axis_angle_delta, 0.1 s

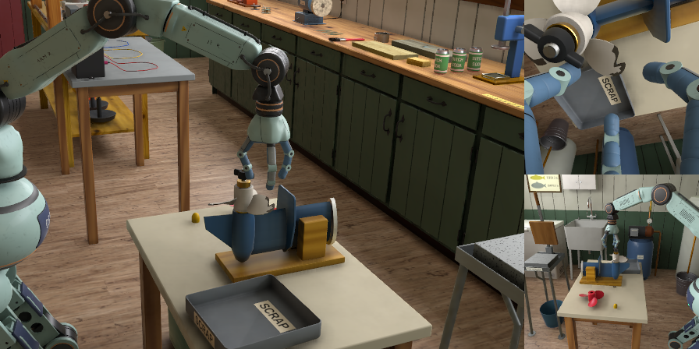R 576 -234 258, 1 0 -100, 81 -59 0, 68, tips 0 -42 147, 37 21 147, -36 21 146. Base. Camera 217 -1551 796, 24 90 -36, 97 -24 3

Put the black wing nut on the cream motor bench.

position: 1.5 2.5 0.1; rotation: -0.64 -0.76 0.11 0.3; gripper: 6.9; thumb: 0.0 0.0 0.0; index: 0.0 0.0 0.0; middle: 0.0 0.0 0.0
base: 0.0 0.0 0.0
